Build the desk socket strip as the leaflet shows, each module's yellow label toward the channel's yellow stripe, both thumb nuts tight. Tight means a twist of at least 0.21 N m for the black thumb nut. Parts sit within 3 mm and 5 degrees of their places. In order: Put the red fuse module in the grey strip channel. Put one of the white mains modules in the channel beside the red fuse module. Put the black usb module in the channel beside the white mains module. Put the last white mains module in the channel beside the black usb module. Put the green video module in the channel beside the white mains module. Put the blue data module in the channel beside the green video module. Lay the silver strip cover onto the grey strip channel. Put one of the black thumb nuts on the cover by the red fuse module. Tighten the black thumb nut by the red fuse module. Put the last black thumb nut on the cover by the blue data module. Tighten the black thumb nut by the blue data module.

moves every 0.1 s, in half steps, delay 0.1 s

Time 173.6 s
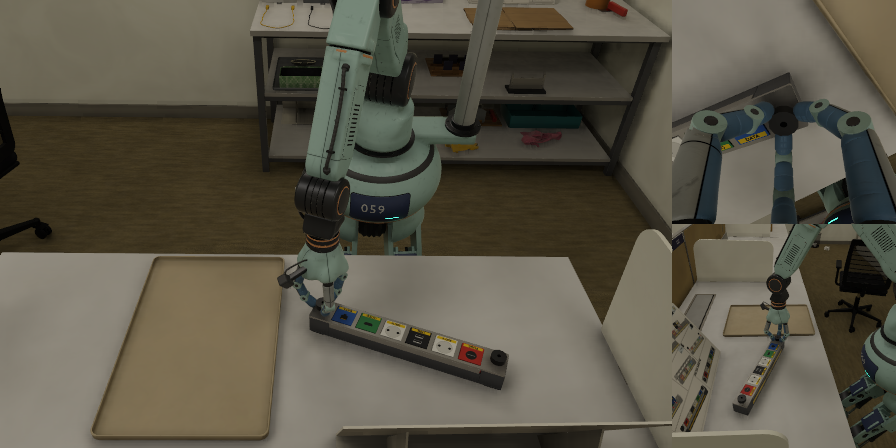C538 R498697443501600500484500599022t500481646i516509646m483509646e515560486

R500500500500518500500t500497500i503501500m498502500
R500500500500438500500t500497500m498501500
R500500500500402502500
R500500500500394502500i501501500
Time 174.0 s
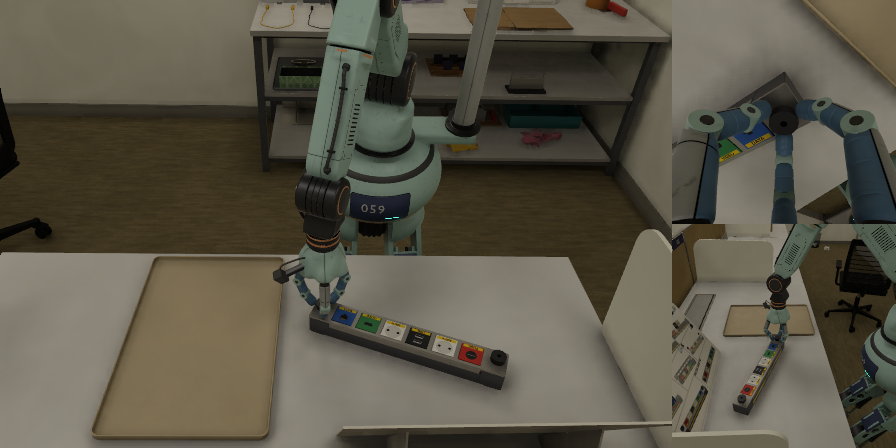C538 R498696443500600500480500598028t500478646i519510646m481511646e515560486

R500500500500394500500t500499500i501501500
R500500500502396500500i501501500m499500500
R500500500500396500500t500499500i501501500m498501500
R500500500500392500500i501501500
